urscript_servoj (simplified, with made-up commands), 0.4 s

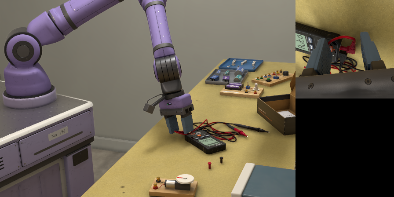R joints 39 59 -56 112 81 41 41, 327 -671 35, -2 -24 -97, 7 97 -24, 48. Camera -818 -1468 613, 74 59 -32, 61 -79 -5
servoj([0.6821, 1.0360, -0.9845, 1.9537, 1.4183, 0.7079, 0.7135])
rq_move(124)

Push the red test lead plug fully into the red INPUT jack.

servoj([0.6085, 1.0538, -1.0596, 1.9353, 1.3431, 0.7242, 1.0198])
rq_move(135)
